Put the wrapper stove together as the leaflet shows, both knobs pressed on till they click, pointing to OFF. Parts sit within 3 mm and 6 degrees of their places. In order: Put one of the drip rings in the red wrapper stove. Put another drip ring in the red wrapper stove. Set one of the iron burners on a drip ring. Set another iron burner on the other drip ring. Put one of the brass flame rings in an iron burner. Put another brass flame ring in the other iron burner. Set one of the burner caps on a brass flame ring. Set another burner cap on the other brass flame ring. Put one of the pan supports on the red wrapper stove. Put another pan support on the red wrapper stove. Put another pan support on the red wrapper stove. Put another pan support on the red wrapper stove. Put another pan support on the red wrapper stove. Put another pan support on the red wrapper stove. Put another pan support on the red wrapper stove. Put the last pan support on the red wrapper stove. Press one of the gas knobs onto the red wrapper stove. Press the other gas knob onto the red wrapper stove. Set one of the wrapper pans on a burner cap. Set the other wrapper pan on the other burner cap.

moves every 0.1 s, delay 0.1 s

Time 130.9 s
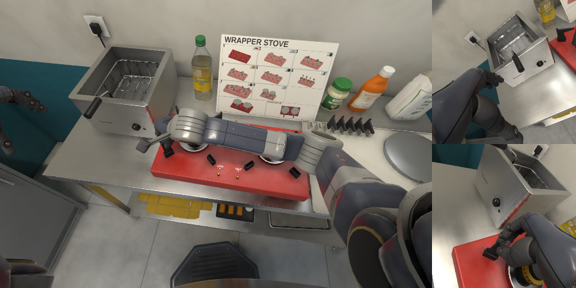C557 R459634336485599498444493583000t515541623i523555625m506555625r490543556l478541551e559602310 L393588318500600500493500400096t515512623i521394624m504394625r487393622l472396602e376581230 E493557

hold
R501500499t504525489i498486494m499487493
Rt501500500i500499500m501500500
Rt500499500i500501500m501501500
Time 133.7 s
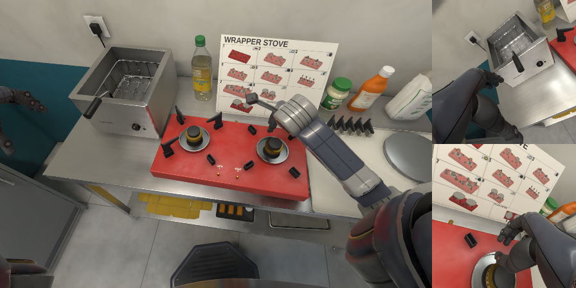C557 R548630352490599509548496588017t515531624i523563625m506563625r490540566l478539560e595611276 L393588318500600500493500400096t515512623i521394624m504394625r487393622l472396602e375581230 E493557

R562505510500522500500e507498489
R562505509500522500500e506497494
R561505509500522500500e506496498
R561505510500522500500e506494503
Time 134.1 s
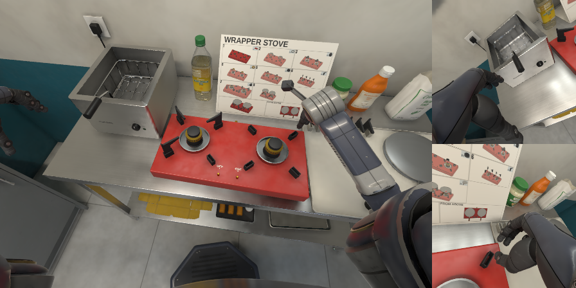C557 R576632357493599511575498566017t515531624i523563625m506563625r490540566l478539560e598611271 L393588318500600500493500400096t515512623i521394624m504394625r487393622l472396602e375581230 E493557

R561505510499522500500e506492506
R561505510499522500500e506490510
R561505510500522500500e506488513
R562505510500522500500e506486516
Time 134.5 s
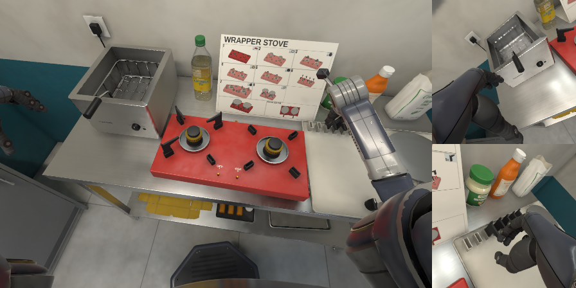C557 R600634362496599512591499541017t515531624i523563625m506563625r490540566l478539560e601607273 L393588318500600500493500400096t515512623i521394624m504394625r487393622l472396602e375581230 E493557

R561504510500522500500e505483520
R558505510500520500500e504482522
R553506509500518499500e502481524
R542506507501515499500e500483522
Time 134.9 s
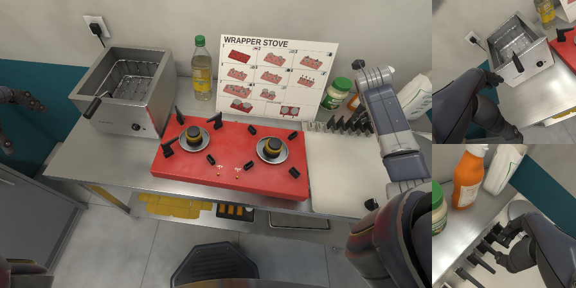C557 R630637367499599512600500505017t515531624i523563625m506563625r490540566l478539560e603600281 L393588318500600500493500400096t515512623i521394624m504394625r487393622l472396602e375581230 E493557

R528506505501511499500
R515505502500506499500
R506501500500502499500
hold
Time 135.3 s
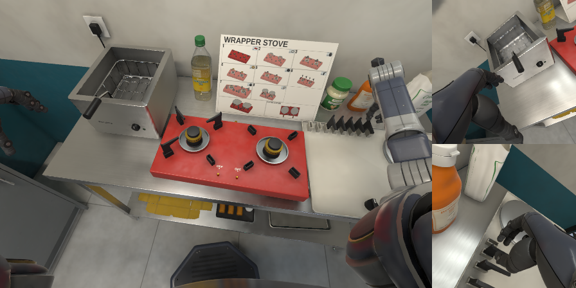C557 R644641369501599511599500487017t515531624i523563625m507563625r490540566l478539560e603595288 L393588318500600500493500400096t515512623i521394624m504394625r487393622l472396602e375581230 E493557

R499499499
hold
hold
hold
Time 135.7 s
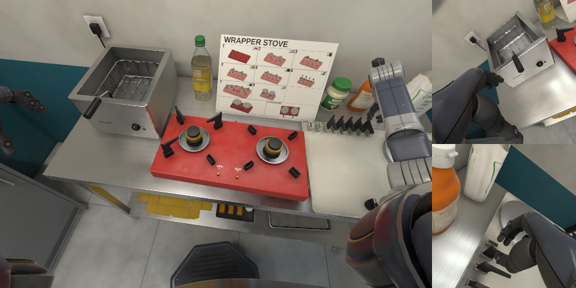C557 R645640369502599512599499487017t515531624i523563625m507563625r490540566l478539560e603595289 L393588318500600500493500400096t515512623i521394624m504394625r487393622l472396602e375581230 E493557

R498500499
hold
hold
hold
R500507499500500501500
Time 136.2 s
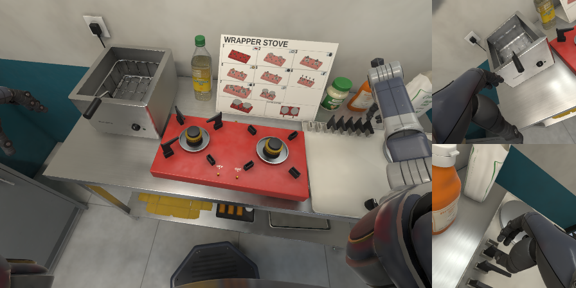C557 R644641369502599512599499487017t515531624i523563625m506563625r490540566l478539560e603595289 L393588318500600500493500400096t515512623i521394624m504394625r487393622l472396602e375581230 E493557

R501514499t500501500i500498500m500498500
R501516499t501502500i500499500m500499500r500501499
R500513499i500498500m500498500r500501500
R500507499
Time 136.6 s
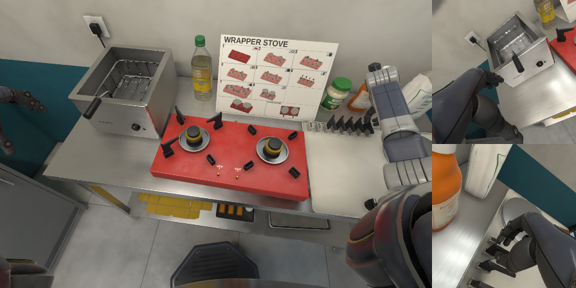C557 R644646369501599512599500487015t515532624i523562625m506562625r490540566l478539560e601596289 L393588318500600500493500400096t515512623i521394624m504394625r487393622l472396602e375581230 E493557

R500502499
Rt500501500
Rt500500501i500498501m500498501
Rt500502501i500496501m500496501
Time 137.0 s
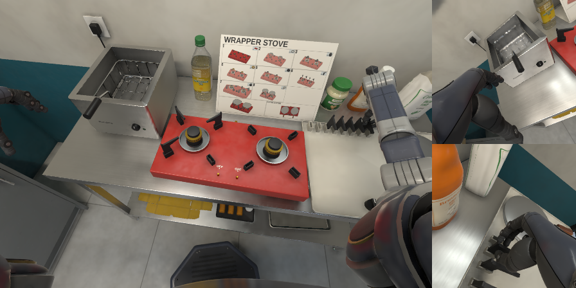C557 R644648370501599512599500487013t515533624i523561625m506561625r490541566l478539560e601597289 L393588318500600500493500400096t515512623i521394624m504394625r487393622l472396602e375581230 E493557

Rt500503501i500495500m500495500
Rt500505500i500493499m500494499
Rt499505500i500493500m500494500
Rt499506500m500495500
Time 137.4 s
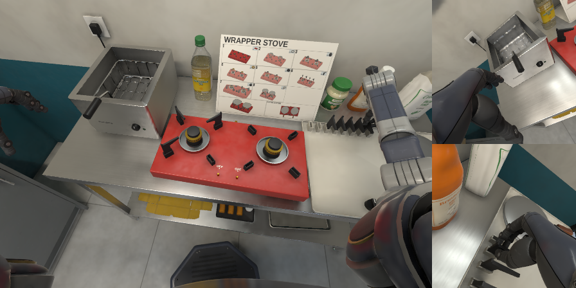C557 R644648370501599512599500487004t516536625i524555626m507555625r490541566l478539560e601597289 L393588318500600500493500400096t515512623i521394624m504394625r487393622l472396602e375581230 E493557

Rt500504499i500498499m500499500
Rt501508497i499497498m499498498r500500499l501500499
Rt501513495i499496497m499496497r500500497l501500497
Ri499496497
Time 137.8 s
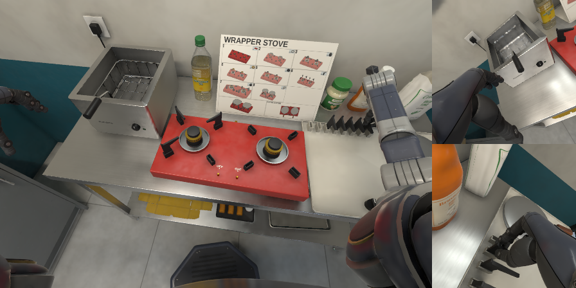C557 R645648370501599512599500487002t515536625i524553626m506554625r490541565l479539559e601597289 L393588318500600500493500400096t515512623i521394624m504394625r487393622l472396602e375581230 E493557

Rr500500497
Ri498494497r500500497l501500498
R500497498l501500498
R500490498t502511496r500500497l500500498
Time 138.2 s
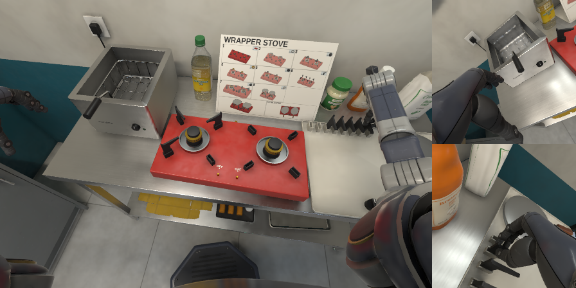C557 R644648369501599512599500487002t515538624i524554625m506554625r490541562l479539556e601597289 L393588318500600500493500400096t515512623i521394624m504394625r487393622l472396602e375581230 E493557

R500482499r500500497l500500498
R500478500
R500480499m500495497r500501497l500501498
R500488499
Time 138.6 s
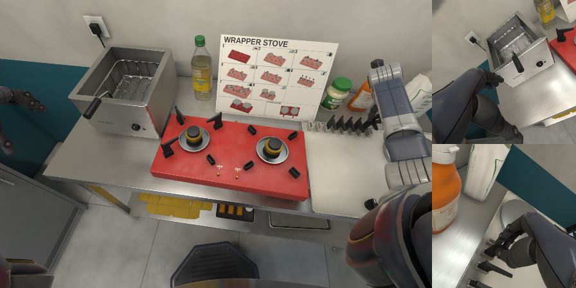C557 R644641369501599512599500487001t515538624i523554625m506554625r490540559l479539554e602595289 L393588318500600500493500400096t515512623i521394624m504394625r487393622l472396602e375581230 E493557

hold
Rr499501499l500501499
hold
R499497498t502515495i498491497m499493497r500501499
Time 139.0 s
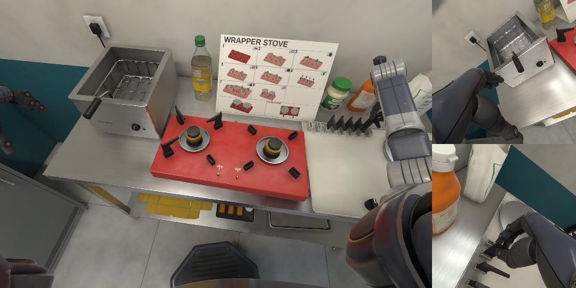C557 R645639369501599512599500487001t515538624i523554625m506554625r490541557l479541552e602595289 L393588318500600500493500400096t515512623i521394624m504394625r487393622l472396602e375581230 E493557

R498488498t504530485i497484492m499486492r500501501l500500501
R497478498500498500500t507545471i495476486m498479486e506493497
R492467497501493500500t508546468i494475486m497478485r500501500l500501500e510493493
R484463494500488500500t508547468m495477485e510496488
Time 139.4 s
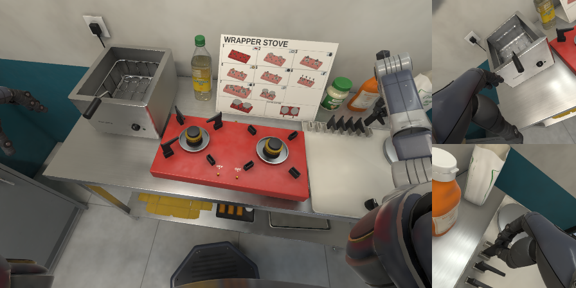C557 R643632369501599512600500490000t515539624i524553625m508554625r490543557l478541552e604593288 L393588318500600500493500400096t515512623i521394624m504394625r487393622l472396602e375581230 E493557

R473472492500481500500m497476485e508505481
R466485490500474500500t509545469i494474485r500500499l500500499e505513475
R460493488500470500500m498476484e503516471
R458495488500468499500e501515472
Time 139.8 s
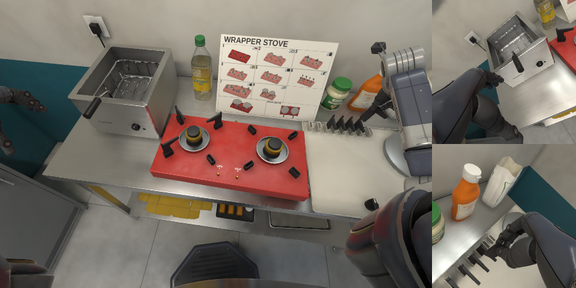C557 R633622366498599512599500517000t515540623i523554625m506554625r490543557l478542552e607595280 L393588318500600500493500400096t515512623i521394624m504394625r487393622l472396602e375581230 E493557

R457496488500468499500e500514474
R457495488501468500500e499511476
R457495488501468500500e499509478
R457495488500467500500e499507482
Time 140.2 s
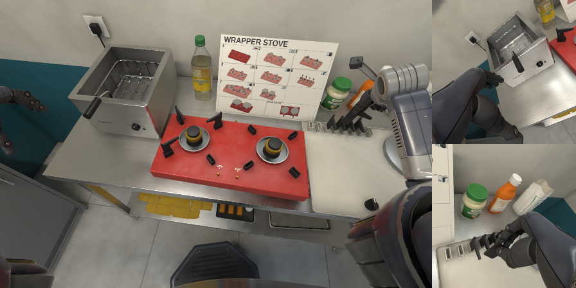C557 R611620361494599510575498566000t515540623i524553625m506554625r490543556l478542551e608602268 L393588318500600500493500400096t515512623i521394624m504394625r487393622l472396602e375581230 E493557

R457495488500467500500e499505485
R457495489501468500500e500502487
R457496489501468501500e501501490
R457496488500468501500
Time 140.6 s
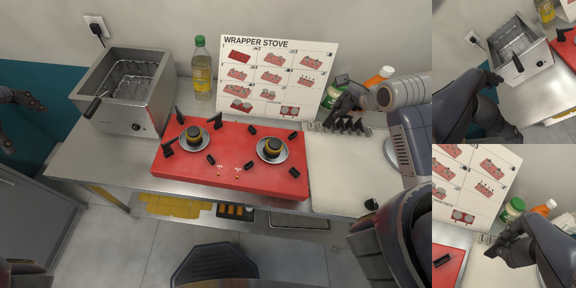C557 R594619356491599508539497592000t515540623i524553625m506554625r490543556l478542551e607604260 L393588318500600500493500400096t515512623i521394624m504394625r487393622l472396602e375581230 E493557

R458495488500468500500
R458495489501467500500
R457495489501467501500
R457495488501468501500e503494510
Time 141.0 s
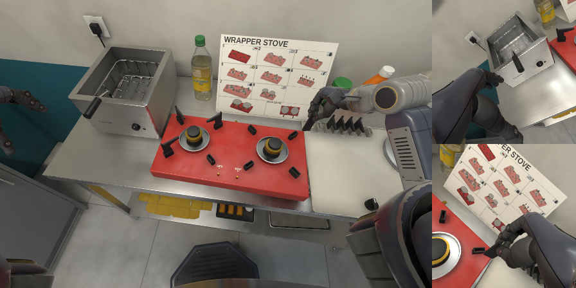C557 R572617351488599502484496599000t515540623i524553625m506554625r490543556l478542551e608604259 L393588318500600500493500400096t515512623i521394624m504394625r487393622l472396602e375581230 E493557

R457495488501468501500e503492514
R457496489500468501500e501493520
R458498489500468501500e499494524
R458498489501468501500e497494527
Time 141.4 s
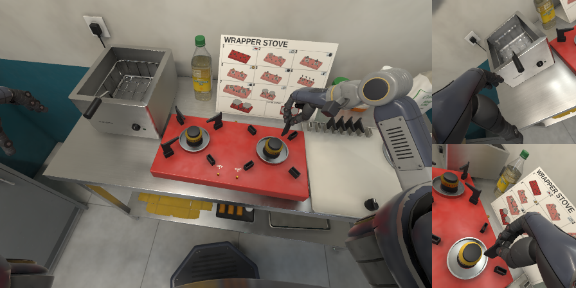C557 R553615346487599497439495579000t515540623i524553625m506554625r490543556l478542551e609601266 L393588318500600500493500400096t515512623i521394624m504394625r487393622l472396602e375581230 E493557

R457499488501468501500e494494530
R457500488500468501500e491494533
R457500488500468501500e487493536
R457500488500468501500e484492538
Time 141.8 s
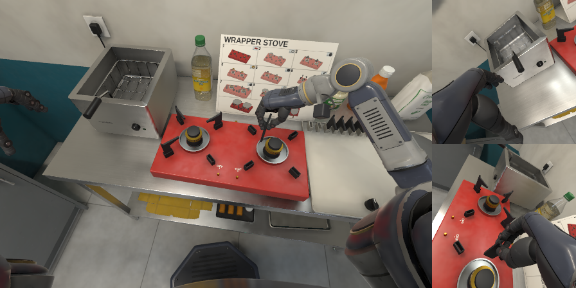C557 R534615341489599491408494540000t515540623i524553625m506554625r490543556l478542551e606598279 L393588318500600500493500400096t515512623i521394624m504394625r487393622l472396602e375581230 E493557

R457501488500468501500e480491540
R457501489500468502500e474491540
R457501489500468502500e469490540
R457501488500468501500e465488539
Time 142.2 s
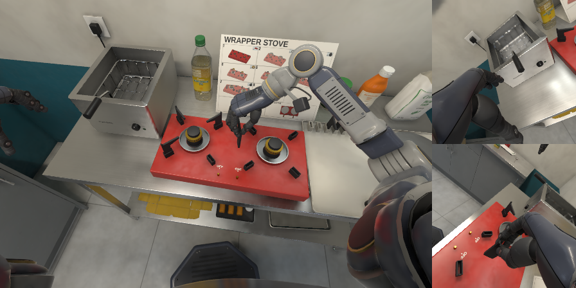C557 R514616336493599487401492491000t515540623i524553625m506554625r490543556l478542551e597595296 L393588318500600500493500400096t515512623i521394624m504394625r487393622l472396602e375581230 E493557

R460501488500471501500e462489535
R465502490500474501500e463489529
R474504492500481501500
R484505494500488501500
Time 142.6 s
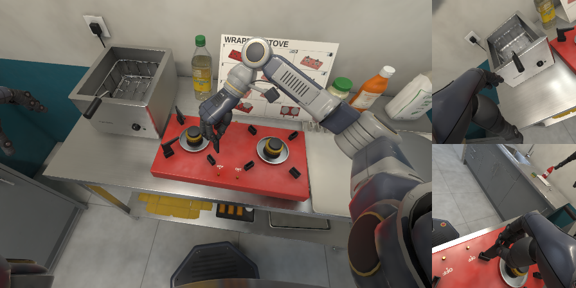C557 R497617331498599484414491450000t515540623i524553625m506554625r490543556l478542551e581589311 L393588318500600500493500400096t515512623i521394624m504394625r487393622l472396602e376581230 E493557

R494503497501494501500
R500501498
R502500499500500500500
hold
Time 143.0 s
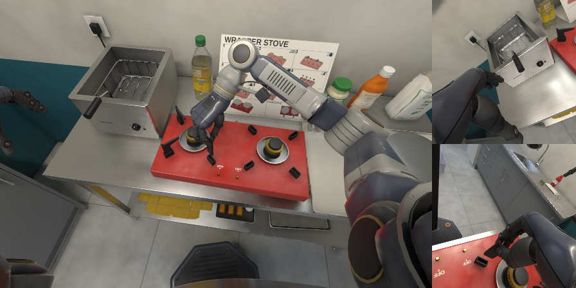C557 R494619330499599485418490443000t515540623i524553625m506554625r490543556l478542551e576589314 L393588318500600500493500400096t515512623i521394624m504394625r487393622l472396602e376581230 E493557

hold
Rt509545470i493473484m498475483
hold
hold
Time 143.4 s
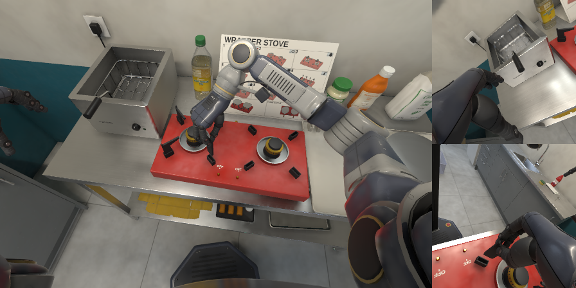C557 R494619330499599484418490443000t515540623i524553625m506554625r490543556l478542551e575589314 L393588318500600500493500400096t515512623i521394624m504394625r487393622l472396602e376581230 E493557

R503498499
hold
hold
hold
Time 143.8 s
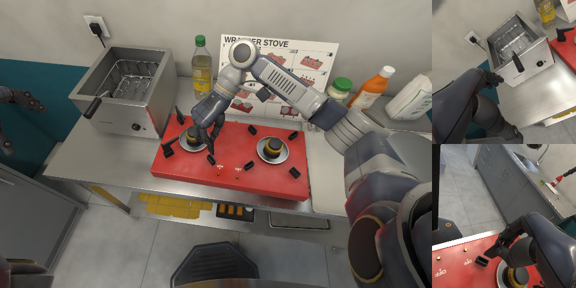C557 R495618330499599485418490443000t515540623i524553625m506554625r490543556l478542551e576589314 L393588318500600500493500400096t515512623i521394624m504394625r487393622l472396602e376581230 E493557

R500508498502501499500
R500517498503502499500
R501519498502501500500
R501517498
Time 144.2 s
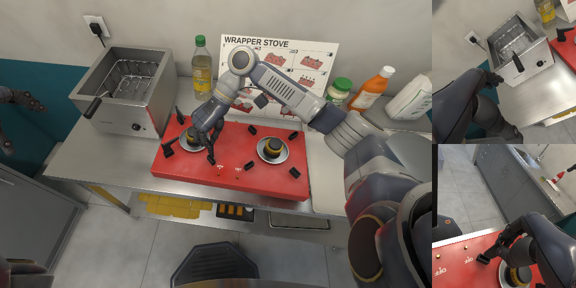C557 R494622330500599487417492444000t515540623i524553625m506554625r490543556l478542551e576590313 L393588318500600500493500400096t515512623i521394624m504394625r487393622l472396602e376581230 E493557

R501513499
R501511499
R501512499
R502513499e501503498
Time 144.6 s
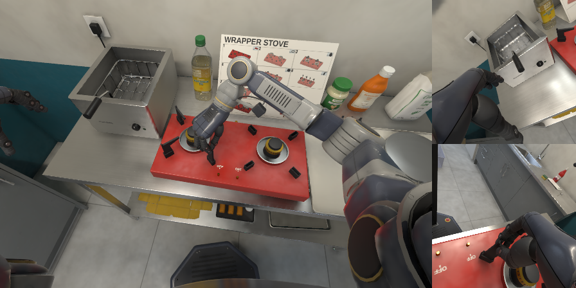C557 R494630330500599487417493444000t515540623i524553625m506554625r490543556l478542551e576594311 L393588318500600500493500400096t515512623i521394624m504394625r487393622l472396602e376581230 E493557

R502511499
R501507499
R501504499
hold
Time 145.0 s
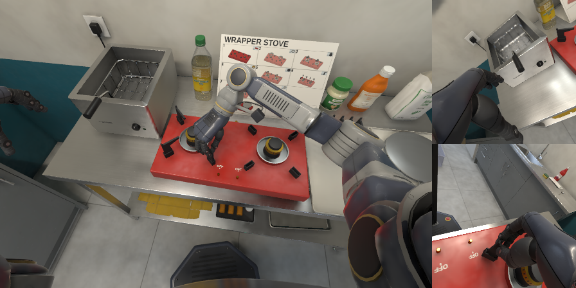C557 R494634330500599487417492444000t515540623i524553625m506554625r490543556l478542551e576595310 L393588318500600500493500400096t515512623i521394624m504394625r487393622l472396602e375581230 E493557

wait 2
Rt505525489i496485494m499487493
Rt499500500i500499500m500499500
Rt500499500i501501500m500501500
Rt500498500i501503500m500503500
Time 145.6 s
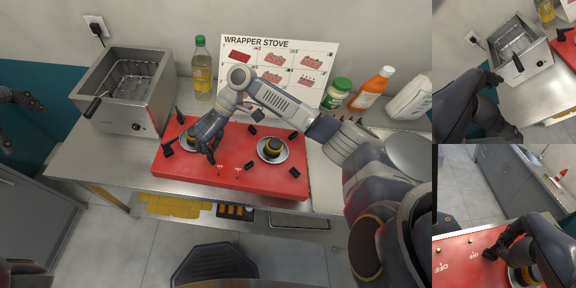C557 R494634330499599487417492444001t515538624i522554626m506554625r490543556l478542551e576595310 L393588318500600500493500400096t515512623i521394624m504394625r487393622l472396602e375581230 E493557

Rt500498499i500504499m500504499
Rt500496500i500505500m500505500r500499502l500499501
Ri500504500r500498504l501498505
Rr500499503l501499503
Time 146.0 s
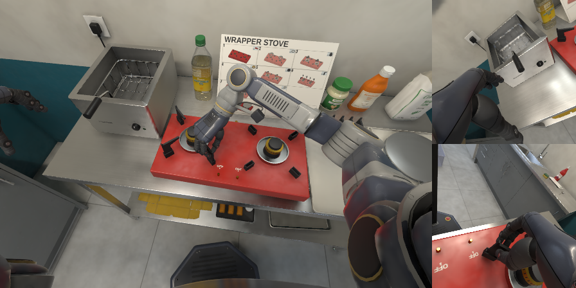C557 R495634330500599487417493444008t515535624i524558625m506558625r490543556l478542551e576595310 L393588318500600500493500400096t515512623i521394624m504394625r487393622l472396602e376581230 E493557

R501495498r500499506l501499505
R501489499l501499504
R501482499r500499505
R501476499r500500502l500500502
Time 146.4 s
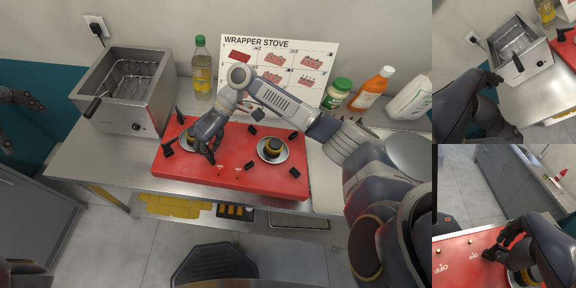C557 R494632330500599487417493444013t515533624i524561625m506560625r490541563l479540557e576595311 L393588318500600500493500400096t515512623i521394624m504394625r487393622l472396602e375581230 E493557

R501477499r500500502
R501482499l500500501
R501488499e501492504
hold
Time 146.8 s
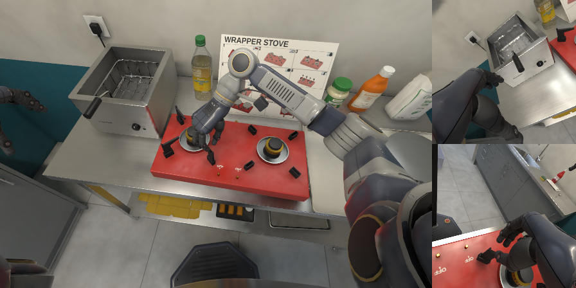C557 R494623330500599488417493444013t515533624i524561625m506561625r490540566l478539559e576591313 L393588318500600500493500400096t515512623i521394624m504394625r487393622l472396602e376581230 E493557

hold
hold
hold
hold
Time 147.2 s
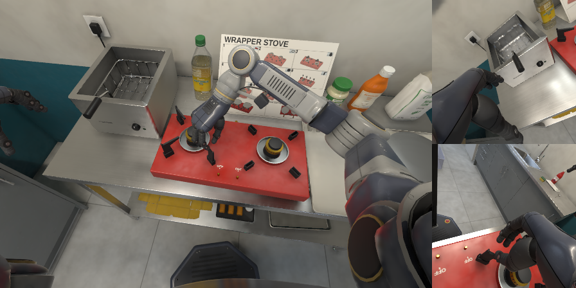C557 R494622330500599487417493444013t515533624i524561625m506561625r490540566l479539559e576590313 L393588318500600500493500400096t515512623i521394624m504394625r487393622l472396602e376581230 E493557

B499498500
B497489498
B493475494
B488462491
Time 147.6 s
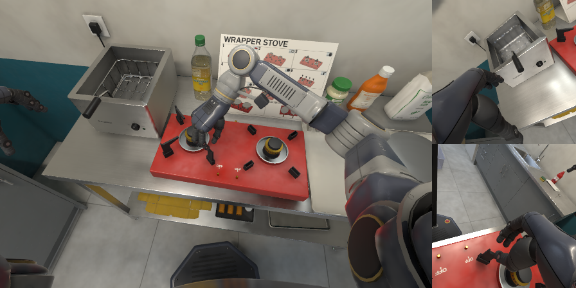C557 R495622330500599487417493444013t515533624i524561625m506561625r490540566l479539559e578590313 L394589318501600500493500400096t515512623i521394624m504394625r487393622l472396602e377581230 E493557

R509499498 B485453490
B484449489
B485451489
B488460491
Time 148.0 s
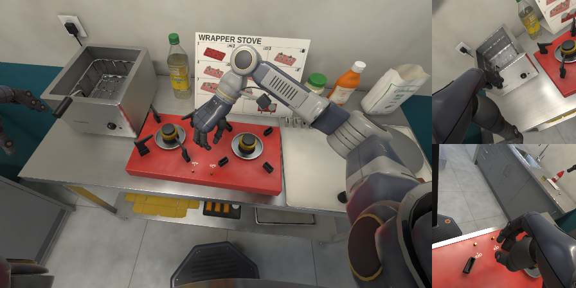C557 R495622330499599487417492444013t515533624i524561625m506561625r490540566l479539559e577590313 L394588317500600500492500400096t515512623i521394624m504394625r487393622l472396602e375581230 E493557

B492473494
B496488497
hold
hold
